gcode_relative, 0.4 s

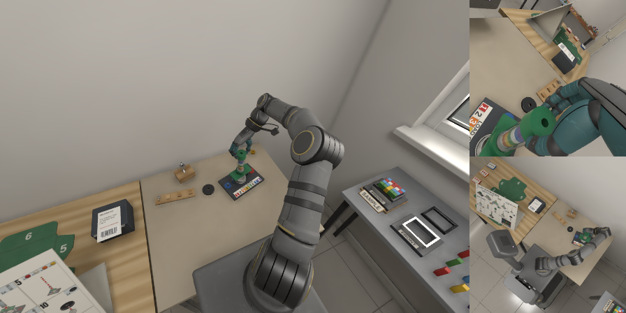R 486 -111 183, -3 3 -100, -6 100 3, 33, tips 13 16 104, 19 62 105, 3 61 105. Base. Camera 12 126 749, 62 -27 -74, -40 -92 0

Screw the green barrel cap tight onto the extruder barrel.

G91 G1 X0.9 Y0.4 Z0.5 A-0.4 B-0.1 C-45.2 S18.7
M100 (thumb) -0.7 -1.4 1.2
M100 (index) -0.5 1.9 0.2
M100 (middle) -0.2 1.6 1.6
